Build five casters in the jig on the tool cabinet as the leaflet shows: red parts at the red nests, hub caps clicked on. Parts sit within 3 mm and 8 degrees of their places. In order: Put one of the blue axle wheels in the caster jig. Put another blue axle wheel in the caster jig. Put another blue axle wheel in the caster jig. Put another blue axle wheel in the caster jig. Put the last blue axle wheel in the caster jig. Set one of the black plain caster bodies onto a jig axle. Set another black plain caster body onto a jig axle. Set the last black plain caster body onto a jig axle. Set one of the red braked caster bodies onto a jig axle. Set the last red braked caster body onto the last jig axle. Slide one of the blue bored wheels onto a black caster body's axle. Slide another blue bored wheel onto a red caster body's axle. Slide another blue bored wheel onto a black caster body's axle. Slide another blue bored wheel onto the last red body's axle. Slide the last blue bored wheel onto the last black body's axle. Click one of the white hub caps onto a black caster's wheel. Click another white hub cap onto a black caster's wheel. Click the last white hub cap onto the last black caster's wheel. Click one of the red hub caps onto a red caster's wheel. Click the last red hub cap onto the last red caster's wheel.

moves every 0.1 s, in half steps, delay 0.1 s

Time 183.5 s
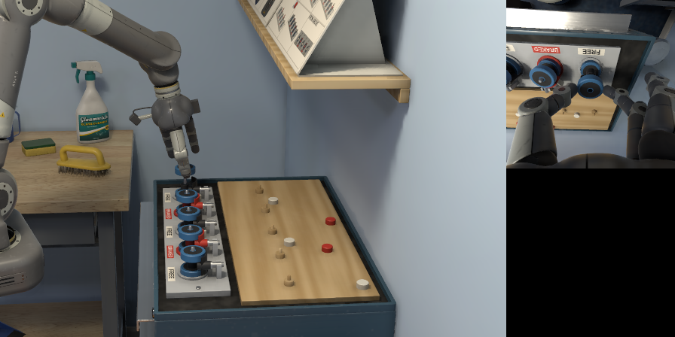C522 R464683718520598503488500599044t500465676i530601674m500532678r470601673e389573651

R500528500
R500524500
R498518499
hold
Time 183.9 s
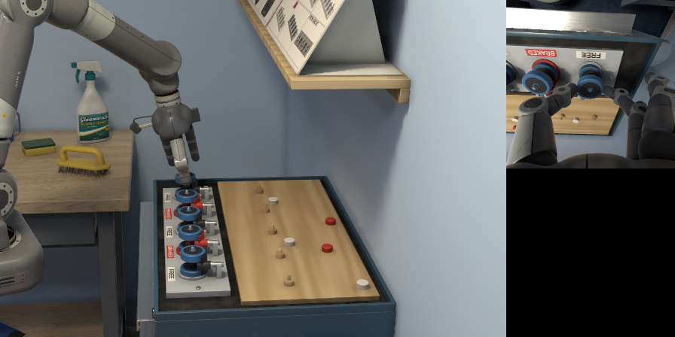C522 R464688718520598502488500599044t500465676i530601674m500532678r470601673e390574653

R500502500
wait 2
Rt500502500m500496500
R501498498t500499500m500499500
R501494498t500498500m500501500
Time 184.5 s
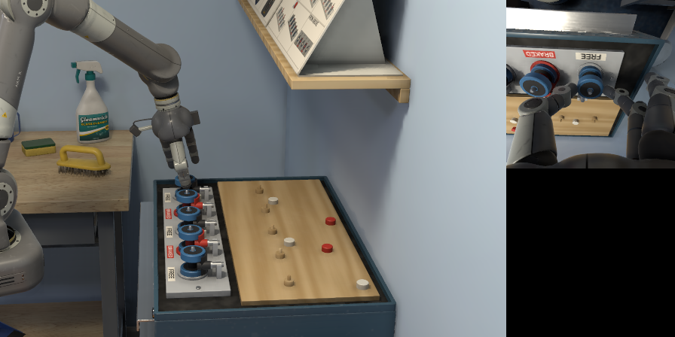C522 R464689718520598503488500599045t500464676i530601674m500532678r470601673e390574653

R500492500t500497500m500503500
R500482500t500496500m500504500
R500468500t500494500i500507496m500507500r500507496
R500452500t500495500i500515491r500515491
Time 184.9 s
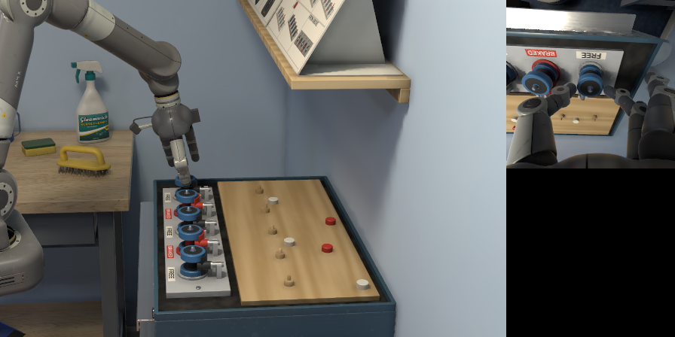C522 R464686718520598503488500599051t500461676i530601674m500536678r470601673e389573651

R498442499i500516489r500516490
R500450500i500515489m500502500r500515489
R500464500i500510492r500510492
R500482500i500508494r500507494
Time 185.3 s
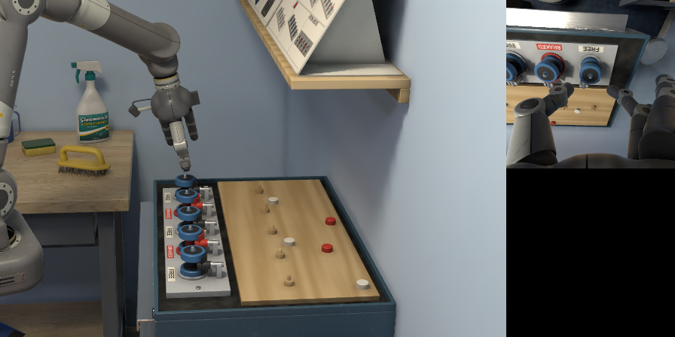C522 R464675718520598503488499599060t500457676i530618662m500540678r470618662e387572648

Rr500505496
Ri500502498
hold
Rm500501500
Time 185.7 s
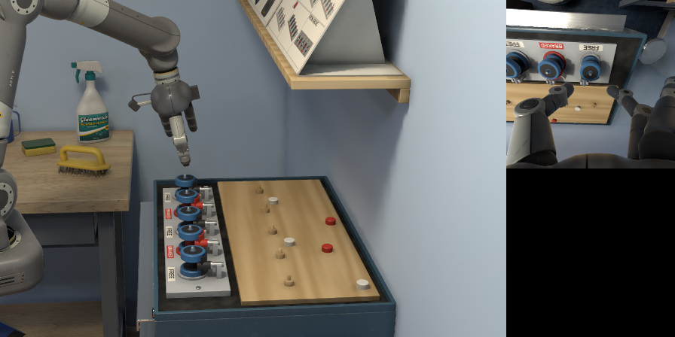C522 R464673718520598503488500599060t500457676i530624658m500540678r470625657e387572648

Rt500492503m500508502
Rt500477505m500524504
Rt500461503m500539502
Rt500458498m500539498
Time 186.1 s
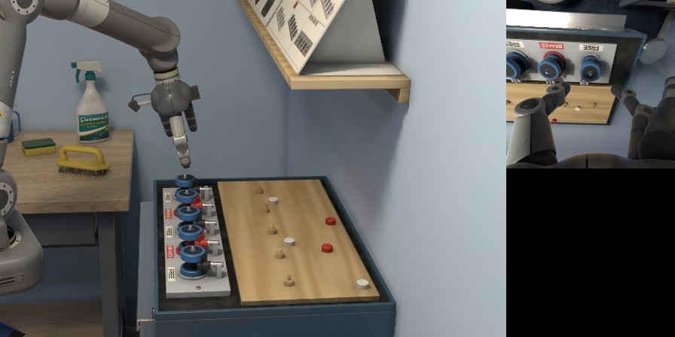C522 R464673718520598503488500599100t500439681i530624657m500562682r470625657e387572648

Rt500471497m500529496
hold
Rt500491497
Rt500495498
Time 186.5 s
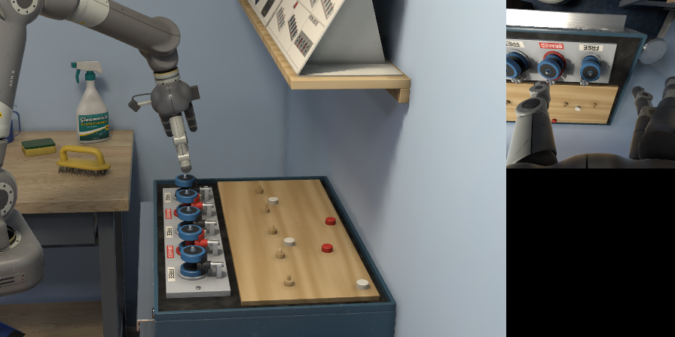C522 R464673718520598503488500599153t500410677i530624657m500591678r470625657e387572648

R503500500t500502499m500496500
R511498498500496500500t500511499m500488500
R522496497500494500500
R538500496502490501500t500509498m500490499
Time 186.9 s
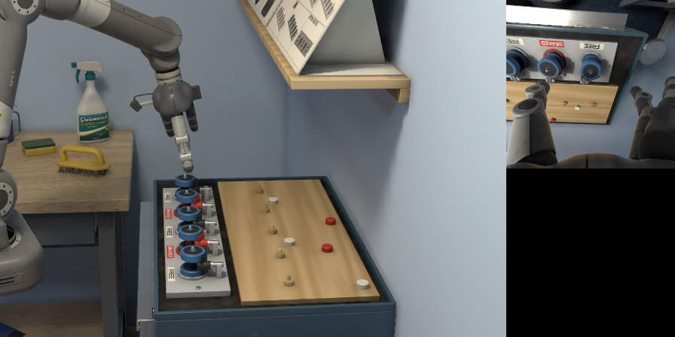C522 R466673718520598503486500599140t500417677i530624657m500580679r470625657e388572648

R551506496500486503500t500508499m500490499
R565516494500482503500t500507500m500489500
R573524492500480503500t500507500m500488500
R576528492500480503500t500507500m500488500e547524530
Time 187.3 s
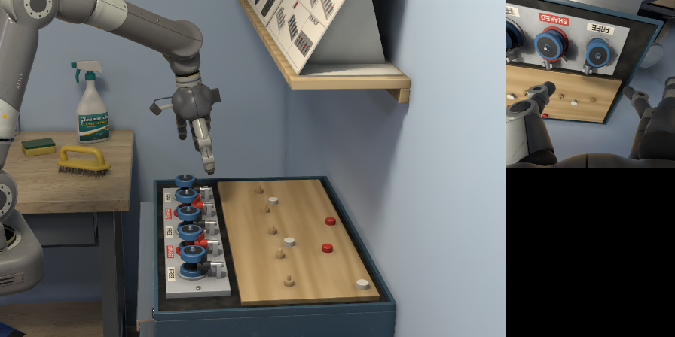C522 R480676717517598505473499596120t500425676i530624657m500568678r470625657e396575653

R575530494502480501500t500507500m500488500
R574532495502478501500t500507500m500488500
R574534491500480500500t500508500m500488500
R573536492502480501500t500509500m500488499
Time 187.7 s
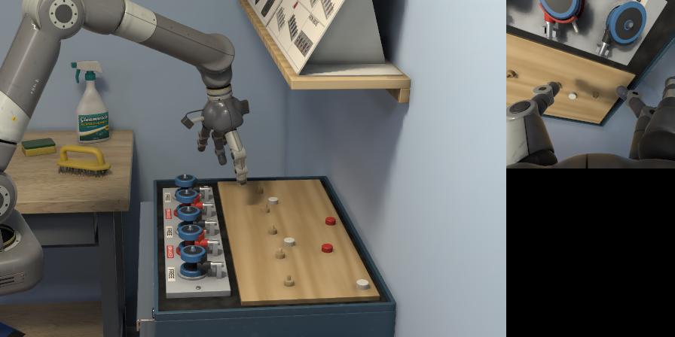C522 R496683715514599508458499591098t500432676i530624657m500554678r470625657e409582659

R570536493502480501500t500509499m500488493
R570538493502482501500t500510500m500488488
R566542495502482501500t500510500m500487484
R556540495500484500500t500510500m500489488
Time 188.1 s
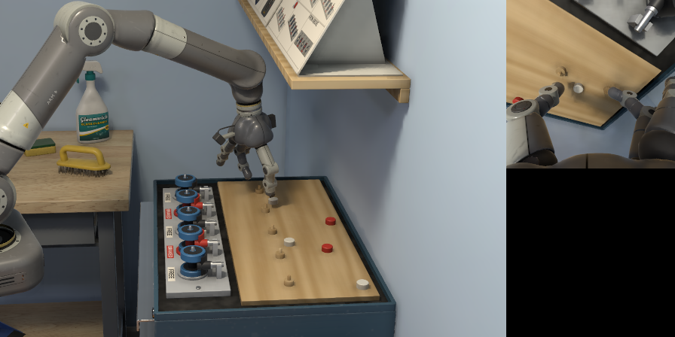C522 R512692714510599510445497583072t500443676i530624657m500537667r470625657e423592661

R542534497500488500500t500509499m500491494
R527524498500492500500t500511492m500497498
R517516498t500512487m500497499
R507506498t500512484
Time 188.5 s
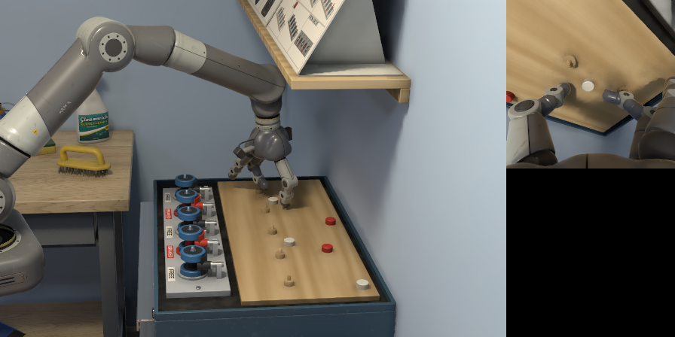C522 R519698713509599510439497580051t500456670i530624657m500530660r470625657e430598662

R500502500501500498500t500512488
Rt500509493m500499500
Rt500503501m500497499
Rt500500504i500496504m500489496r500497502
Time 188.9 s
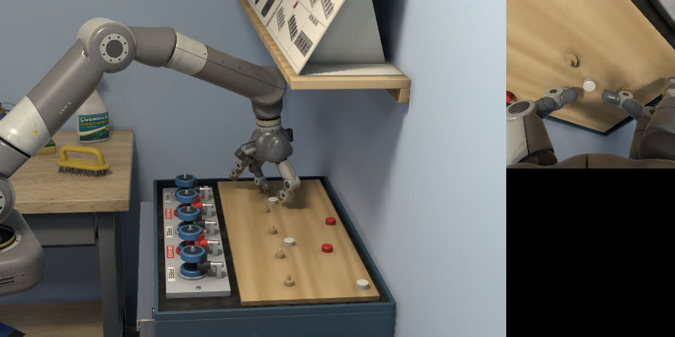C522 R519698713510599511439497579037t500468658i530624657m500528660r470625657e430597662

Rt500497501i500501500m500500501r500500499
Rt500500498m500502501r500501499
Rt500503497
hold
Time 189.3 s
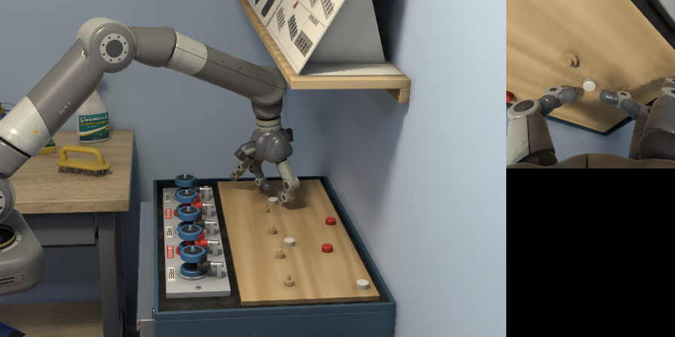C522 R519698713510599511439497580037t500467659i530624658m500527660r470625656e429597662

R500508497
R498516496
R497520498t500501500
R498518499
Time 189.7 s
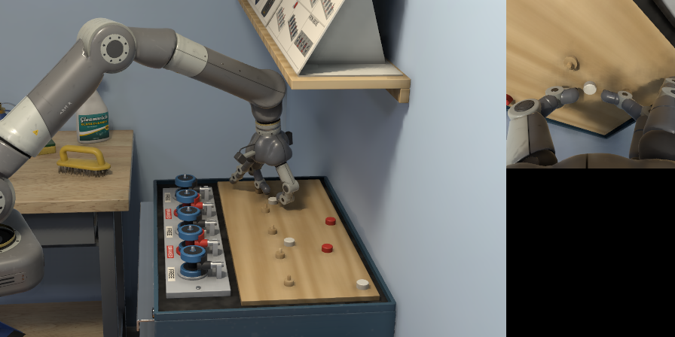C522 R518701713510599511439497579035t500469658i530624658m500527660r470625657e430598662

R500514500
R500508500
hold
R500500500
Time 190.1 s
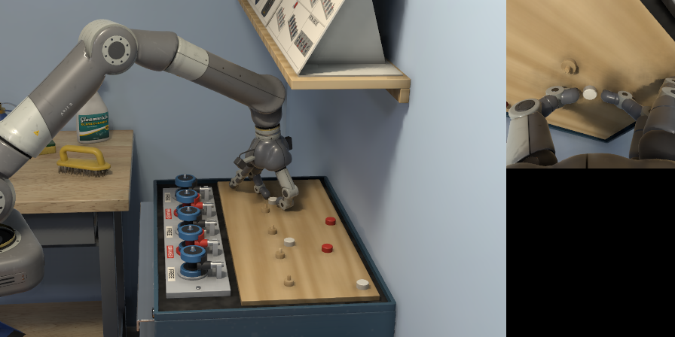C522 R518703713510599511439497580035t500469658i530624658m500527660r470625657e430598662

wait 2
Rt500504500m500496500
Rt500505500m500495500
hold
Rt500504500m500495500
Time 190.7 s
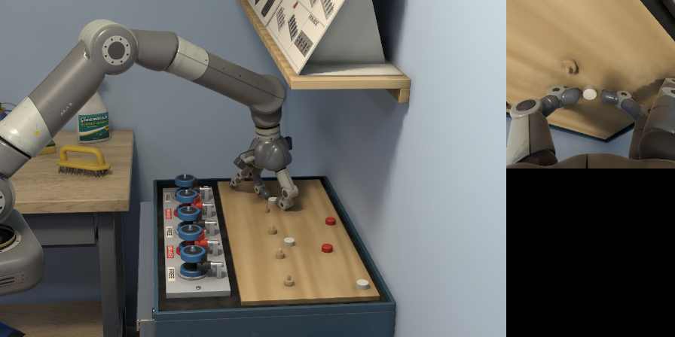C522 R518703713510599511439497580028t500473658i530624658m500524660r470625657e430598662

Rm500495500
Rt500503500m500495500
Rt500503500m500495500
Rt500500499i500501499m500499499r500499501
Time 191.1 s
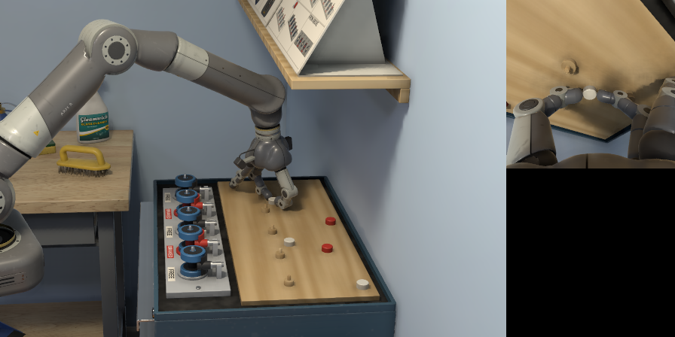C522 R518703713510599511439497580021t500475658i530624658m500520660r470625657e430598662

Rt500501498i500498502m500496497r500495504
Ri500494505r500493506
Rt500503498i500492507m500495498r500493506
Ri500492507r500492506
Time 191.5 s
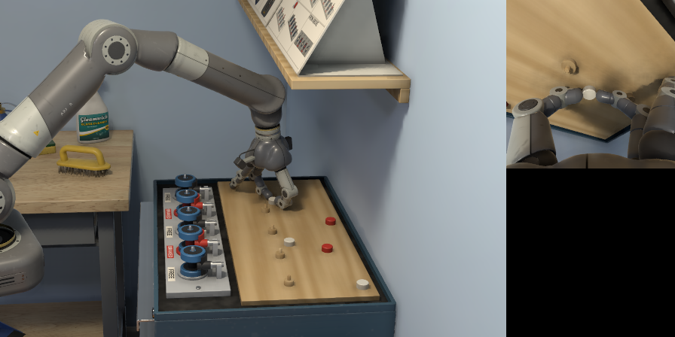C522 R518703713510599511439497579020t500475657i530620661m500518659r470620661e430598662

Ri500492506r500492506
Rt500503499r500492506
Rr500492505
R502502497m500496499r500493504
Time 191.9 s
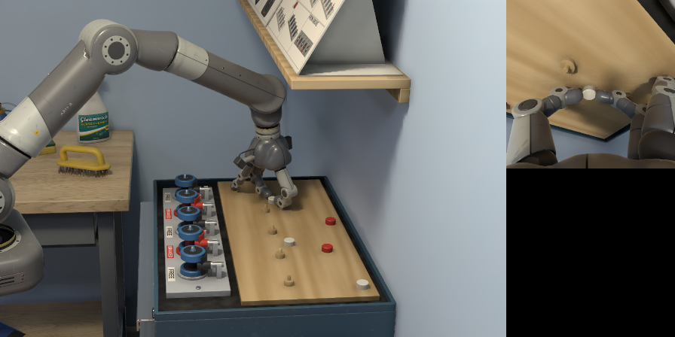C522 R518703713509599511439496579020t500475657i530615665m500518659r470611668e431598662

R502496497498500499500
R502488497t500504499i500497502r500495503
R502484497r500494503
R497480500
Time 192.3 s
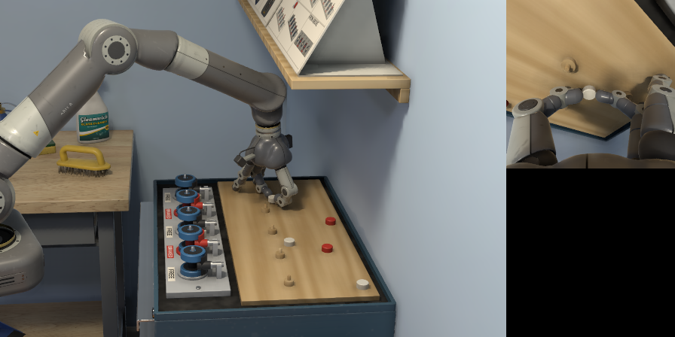C522 R518701713509599511439497580019t500476657i530609670m500518660r470604672e430598662

R480474503498498499500
R462468504500496500500
R440460507500494500500
R424460508500492500500
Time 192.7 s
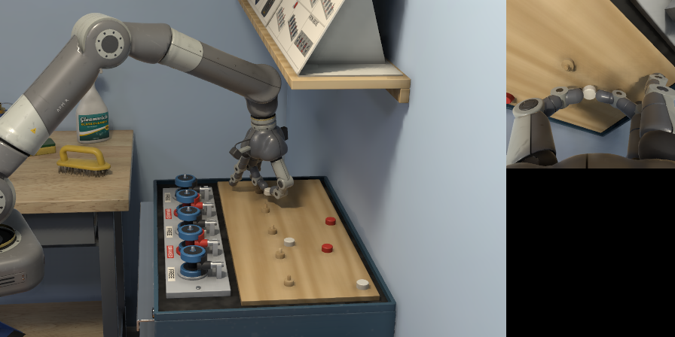C522 R513695713509599511438497578019t500476657i530607671m500518660r470600674e423591660

R416462509499492502500
R414464508499492502500
R413466510499492502500
R413472510499492502500
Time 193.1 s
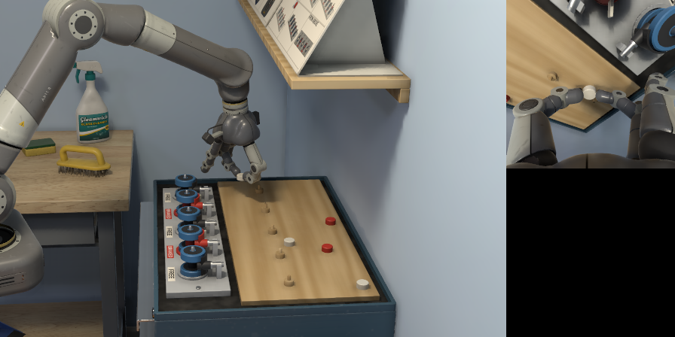C522 R494686715509599512433497574019t500476657i530607671m500518660r470600674e410581655

R410484510499492502500
R411494508499492502500
R421498508499492502500
R434500508499494502500
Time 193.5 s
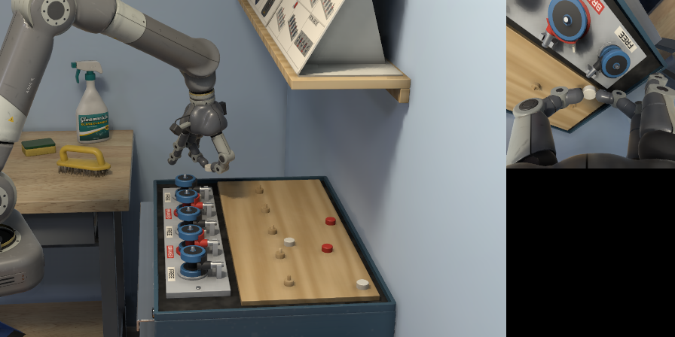C522 R475683717508599512429498570019t500476657i530607671m500518660r470600674e399575650

R454504505499496502500
R469506504
R482506501
R492502501502498501500
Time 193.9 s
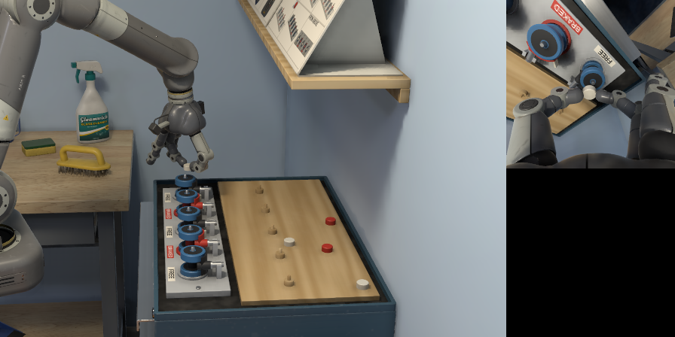C522 R465684718508599512427498568019t500476657i530607671m500518660r470600674e395574648

R497500500
hold
hold
hold
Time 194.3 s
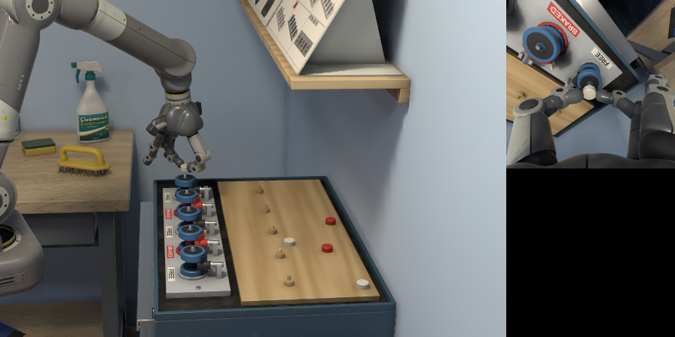C522 R465684718507599512426497568019t500476657i530607671m500518660r470600674e395574648

hold
R500508500t500502500i500504497m500495498
R498514499
R498516499
R500514500
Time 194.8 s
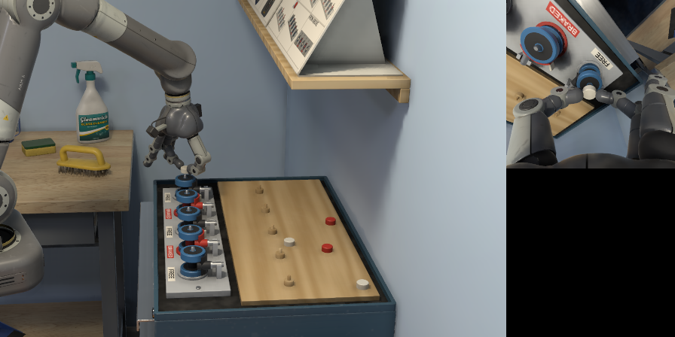C522 R464686718507599512426497568019t500476658i530606672m500518660r470600674e395574648

R500514500
R500514500
R500512500
R500512500
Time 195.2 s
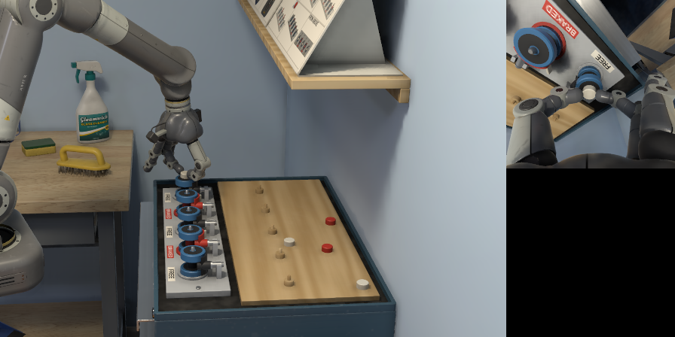C522 R464689718507599512426497568019t500475658i530606672m500518660r470600674e396574649

hold
hold
R500500500
R498492499
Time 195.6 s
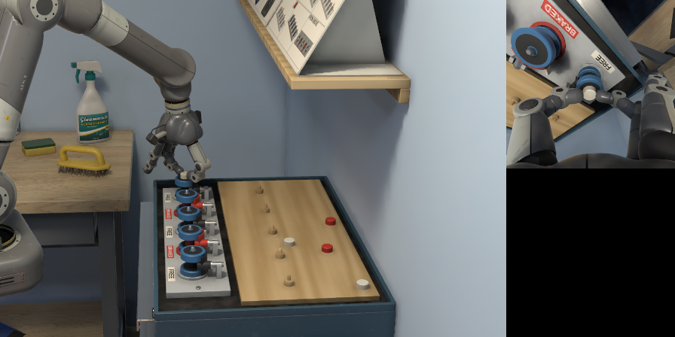C522 R464690718508599512426497568019t500476657i530606672m500518660r470600674e396575649

R500492500
hold
Rt500504499m500495498
hold
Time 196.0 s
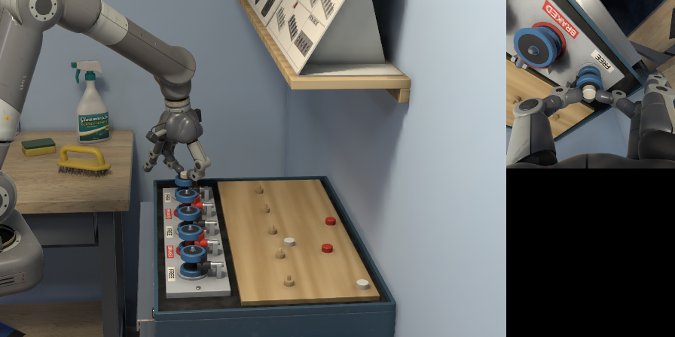C522 R464689718507599512426497568019t500476658i530606672m500518660r470600674e396574649

hold
R500502500t500502499i500503498m500497499
Rt500499500i500501500m500499500
Rt500498500m500501500
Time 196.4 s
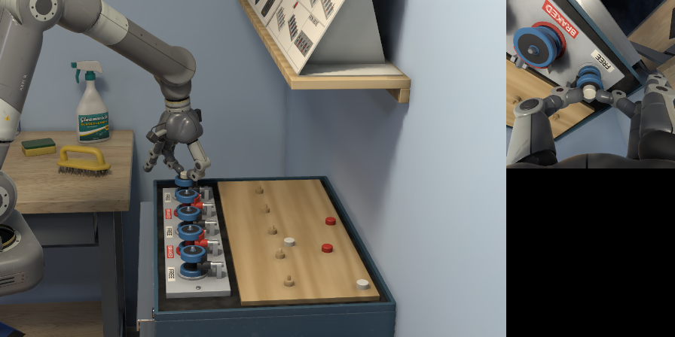C522 R464689718507599512426497568019t500476658i530605672m500518660r470600674e396574649

R500496500t500496500m500503500
R501484498t500496500i500500501m500504499
R502472497t500493499i500505497m500508499r500507496
R516470482t500496500i500512492r500515491
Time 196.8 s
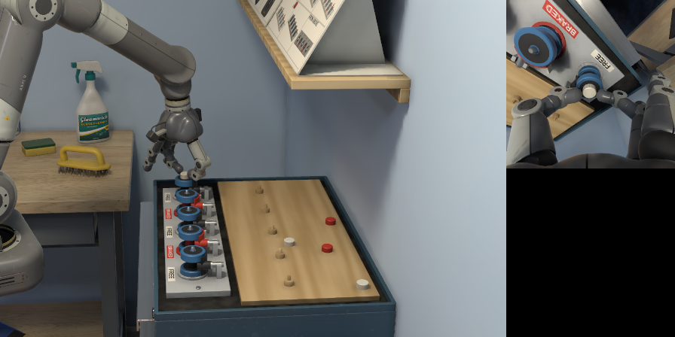C522 R465687718507599512426497568026t500472658i530606672m500522660r470600674e395574648

R534478465500496500500i500512491r500516490
R551488448500494500500i500511491r500514490e508500493
R562496437500494500500i500509492r500511492
R566500432499494502500t500501500i500509492r500509493
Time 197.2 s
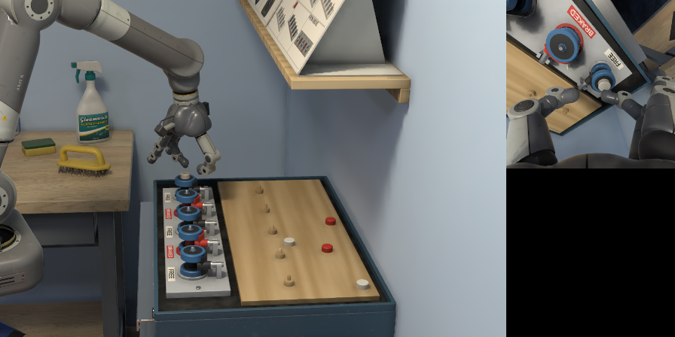C522 R473683710507599513424497565036t500469658i530616665m500527660r470617663e397574646

R568500429498494499500i500509492
R568502429498494499500i500507494
R567502430500494500500
R567504430500494500500i500505496r500501499
